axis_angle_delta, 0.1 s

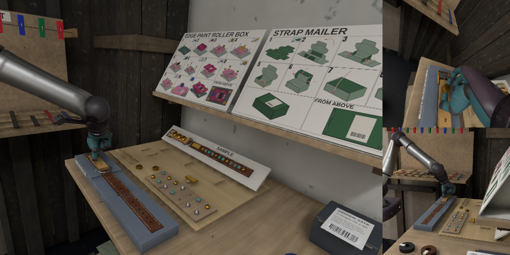R 486 128 35, -1 0 -100, 44 90 0, 11, tips 17 29 107, 18 65 108, 7 44 67, -9 40 59, -21 40 53. Base. Camera 207 -605 402, 69 66 -30, 71 -70 8

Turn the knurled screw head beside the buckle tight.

position: 0.1 0.2 -0.1; rotation: 0.00 -0.01 1.00 29.5; gripper: 1.3; thumb: 0.1 -0.2 0.0; index: 0.0 0.1 0.0; middle: 0.0 0.0 0.0; ring: 0.0 0.0 -0.1; little: 0.0 0.0 0.0
